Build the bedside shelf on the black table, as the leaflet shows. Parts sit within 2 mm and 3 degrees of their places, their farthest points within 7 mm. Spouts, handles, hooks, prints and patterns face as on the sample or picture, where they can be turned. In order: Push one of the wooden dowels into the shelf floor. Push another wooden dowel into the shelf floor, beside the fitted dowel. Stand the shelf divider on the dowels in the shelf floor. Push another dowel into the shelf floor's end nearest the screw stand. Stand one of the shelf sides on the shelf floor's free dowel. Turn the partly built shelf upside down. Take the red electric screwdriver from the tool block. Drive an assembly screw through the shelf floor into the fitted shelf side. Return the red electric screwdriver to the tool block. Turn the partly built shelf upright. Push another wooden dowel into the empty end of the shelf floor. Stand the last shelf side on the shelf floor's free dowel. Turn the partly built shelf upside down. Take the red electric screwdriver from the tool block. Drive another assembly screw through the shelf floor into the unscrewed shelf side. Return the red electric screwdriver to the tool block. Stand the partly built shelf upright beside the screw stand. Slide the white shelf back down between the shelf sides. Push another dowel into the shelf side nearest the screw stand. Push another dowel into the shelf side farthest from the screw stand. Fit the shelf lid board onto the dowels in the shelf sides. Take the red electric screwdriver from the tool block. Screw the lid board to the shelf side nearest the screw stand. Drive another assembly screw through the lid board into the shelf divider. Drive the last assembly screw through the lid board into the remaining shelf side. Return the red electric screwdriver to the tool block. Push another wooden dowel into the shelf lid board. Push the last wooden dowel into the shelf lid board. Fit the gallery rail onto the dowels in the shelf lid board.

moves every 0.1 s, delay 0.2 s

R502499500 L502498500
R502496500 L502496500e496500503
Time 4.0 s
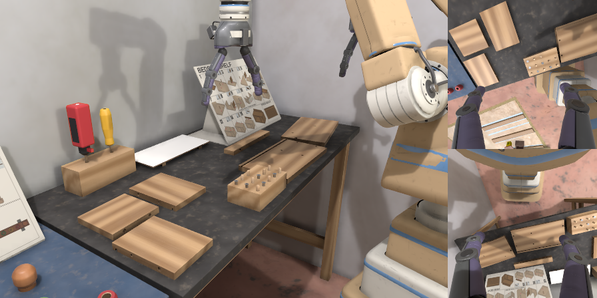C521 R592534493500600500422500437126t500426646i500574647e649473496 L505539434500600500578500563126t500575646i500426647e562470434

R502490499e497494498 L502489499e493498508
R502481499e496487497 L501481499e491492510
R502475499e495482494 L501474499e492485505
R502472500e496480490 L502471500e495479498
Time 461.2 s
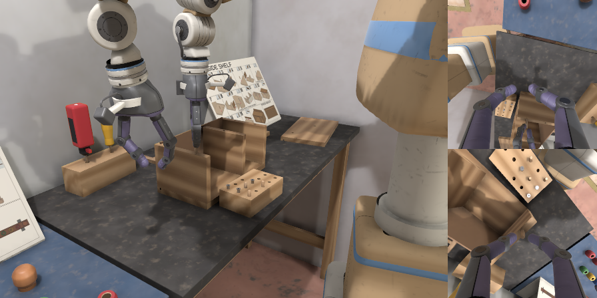C521 R483564437499600499513499401019t500482646i500518646e528473461 L468560391513598516406507534020t500519646i500482647e484475334

R501497507
R501498505
hold
hold
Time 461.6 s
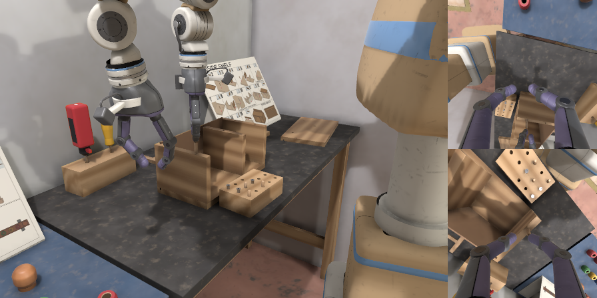C521 R483563440500600500513500401019t500482646i500518646e528472462 L468560391513598516406507534020t500519646i500482647e484475334

R502499500
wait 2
R502500500
R502501500
R502503499
R502505500
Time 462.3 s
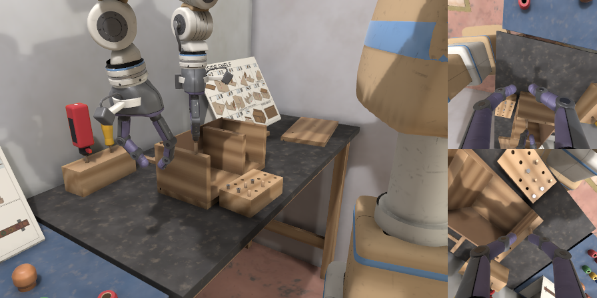C521 R483563440500600500513500401019t500482646i500518646e528472462 L468560391513598516406507534020t500519646i500482647e484475334

R502506500
R502509501i500501501
R502510501501500500500i500502501
R502512502i500503502
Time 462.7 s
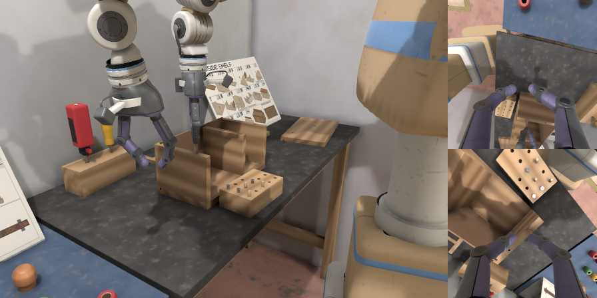C521 R483566440500600499513499401018t500482646i500516645e528474461 L468560391513598516406507534020t500519646i500482647e484475334

R502514502
R502514502i500504504
R502515503
R502515503i500506506
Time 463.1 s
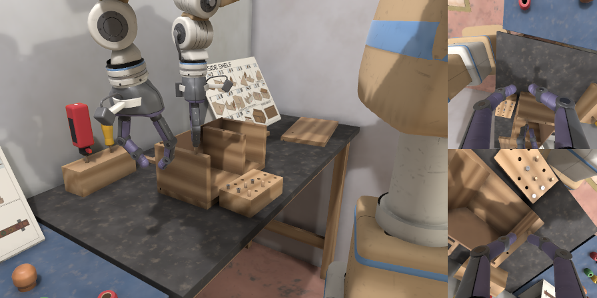C521 R483568439500600499513499401017t500482646i500515643e528476460 L468560390513598517406507534020t500519646i500482647e485475335

R502514504
R502513504i500508507
R502513504i500509508
Ri500510508
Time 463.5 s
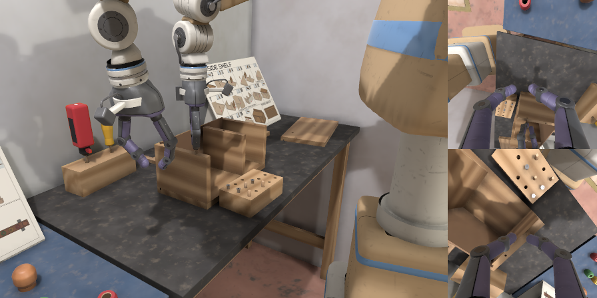C521 R483569439500600498514499401016t500482646i500514643e528477460 L468560390513598517406507534020t500519646i500482647e485475335

Ri500511509
Ri500513509
R502512505i500514509
R502509505i500515509
R502504504i500516509
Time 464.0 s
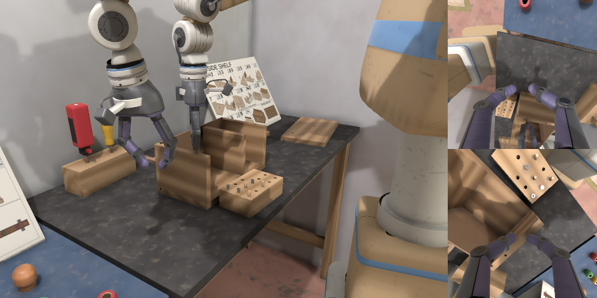C521 R483569439500600498514498401016t500482646i500514644e528477460 L468560390513598517406507534020t500519646i500482647e485475335

R503498503
R505492501
R513488497i500513503
R522486495t500501500i500503499
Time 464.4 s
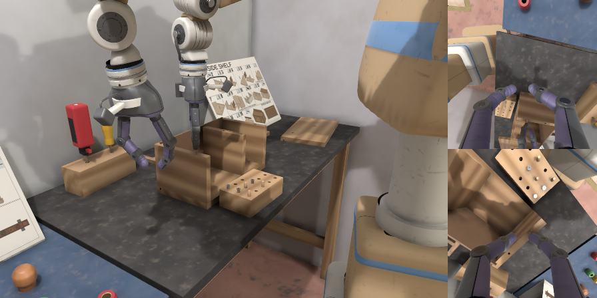C521 R483567441500600499513499401025t500482646i500523652e528475462 L468560391513598516406507534020t500519646i500482647e485475335

R533494494i500491495
R541506494i500489495
R544521494i500491496e507513518
R544531494
